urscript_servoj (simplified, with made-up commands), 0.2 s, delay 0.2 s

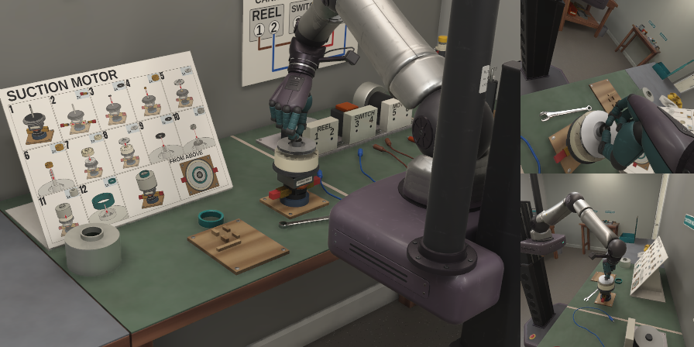R joints 14 66 -20 54 -142 -95 26, 570 -151 154, 0 0 -100, -46 89 0, 1, tips 18 35 106, 19 58 108, 6 44 65, -10 42 57, -22 41 52. Torso joints 787. Base. Camera -594 898 808, 70 -57 -43, -63 -78 2
servoj([0.2492, 1.1552, -0.3438, 0.9455, -2.4764, -1.6614, 0.4621])
rq_move(251)
set_thumb([0.018, 0.035, 0.106])
set_index([0.019, 0.058, 0.108])
set_middle([0.006, 0.044, 0.065])
set_ring([-0.010, 0.042, 0.057])
set_little([-0.022, 0.041, 0.052])
set_torso([0.787])
set_base([0.000, 0.000, 0.0000])

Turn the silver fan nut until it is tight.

rq_move(241)
set_thumb([0.012, 0.033, 0.106])
set_index([0.024, 0.061, 0.108])
set_middle([0.006, 0.044, 0.068])
set_ring([-0.010, 0.041, 0.062])
set_little([-0.021, 0.040, 0.056])
